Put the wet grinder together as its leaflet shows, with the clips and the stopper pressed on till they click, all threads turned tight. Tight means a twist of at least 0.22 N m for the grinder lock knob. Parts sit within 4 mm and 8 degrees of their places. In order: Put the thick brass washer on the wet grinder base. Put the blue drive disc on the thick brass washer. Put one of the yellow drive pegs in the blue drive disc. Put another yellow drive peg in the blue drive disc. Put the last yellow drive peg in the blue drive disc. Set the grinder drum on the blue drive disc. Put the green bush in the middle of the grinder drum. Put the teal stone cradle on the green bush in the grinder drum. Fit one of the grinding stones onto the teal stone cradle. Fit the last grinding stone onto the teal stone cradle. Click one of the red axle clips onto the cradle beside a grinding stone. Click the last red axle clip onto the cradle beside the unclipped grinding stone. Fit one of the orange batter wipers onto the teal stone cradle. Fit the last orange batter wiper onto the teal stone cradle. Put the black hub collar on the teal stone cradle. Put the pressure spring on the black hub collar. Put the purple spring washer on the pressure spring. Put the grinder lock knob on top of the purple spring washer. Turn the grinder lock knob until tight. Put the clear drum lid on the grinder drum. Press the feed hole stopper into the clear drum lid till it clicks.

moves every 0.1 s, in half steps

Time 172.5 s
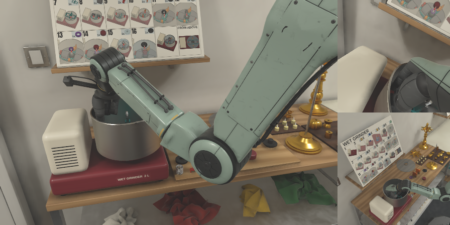C525 R442590432482598497488501599000t520542649i521569650m508554576r486551567e522567355

R500504500
R500510500
R500516500
R500522500
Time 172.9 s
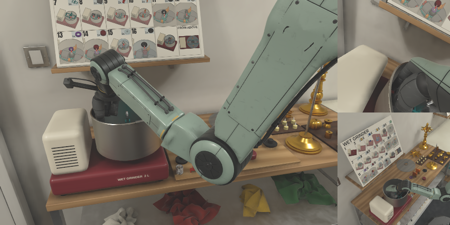C525 R441592433482598497488501599000t521542649i521569650m508554576r486551567e523567355

R501524498
R501528498
R503528499t501518493
R501530498499500497500
